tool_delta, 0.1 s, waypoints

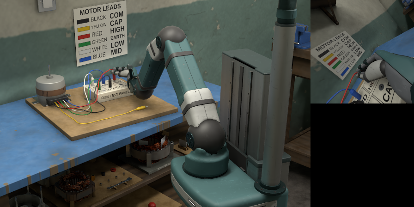R -174 658 1998, -87 3 49, 49 0 87, 0, tips 16 41 124, 24 51 126, 6 61 126. Base. Camera 760, 0 37 93, 100 0 0

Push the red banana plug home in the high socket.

R486500500500499501499t502521491i496489495m499489495 B500500500
